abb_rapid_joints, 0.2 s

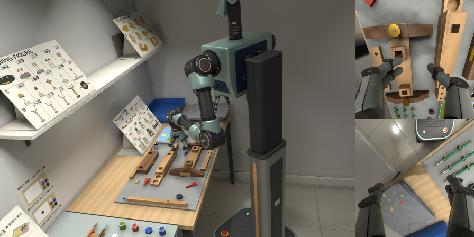R joints 5 0 107 0 -112 -90, 432 -239 162, 0 0 -100, 0 100 0, 126, tips 0 -75 146, 12 74 147, -12 74 147. L joints -25 10 124 9 -99 -146, 279 266 111, 0 0 -100, 88 47 0, 51, tips 0 35 146, 12 -33 147, -12 -33 147. Torso joints 874. Base. Camera -908 1066 992, 75 -51 -42, -62 -77 -15
T_ROB_R: MoveAbsJ [5.1,0.0,106.8,-0.1,-112.0,-90.0], vmax, fine, tool0;
T_ROB_R: g_MoveTo 126.1;
T_ROB_R: Set_thumb [0.0,-74.9,145.6];
T_ROB_R: Set_index [11.5,73.6,146.7];
T_ROB_R: Set_middle [-11.5,73.6,146.7];
T_ROB_L: MoveAbsJ [-24.8,9.9,124.5,8.9,-99.5,-146.2], vmax, fine, tool0;
T_ROB_L: g_MoveTo 50.6;
T_ROB_L: Set_thumb [0.0,34.7,145.7];
T_ROB_L: Set_index [11.5,-33.1,147.1];
T_ROB_L: Set_middle [-11.5,-32.8,146.9];
Set_torso [873.8];
Set_base [0.0,0.0,0.0];

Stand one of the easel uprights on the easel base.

T_ROB_R: MoveAbsJ [5.1,0.1,106.8,0.0,-112.0,-90.0], vmax, fine, tool0;
T_ROB_L: MoveAbsJ [-17.3,13.5,117.5,12.9,-99.8,-143.6], vmax, fine, tool0;
T_ROB_L: g_MoveTo 74.5;
T_ROB_L: Set_thumb [0.0,46.5,145.6];
T_ROB_L: Set_index [11.5,-45.4,146.4];
T_ROB_L: Set_middle [-11.5,-45.2,146.8];
Set_base [0.1,0.1,0.0];
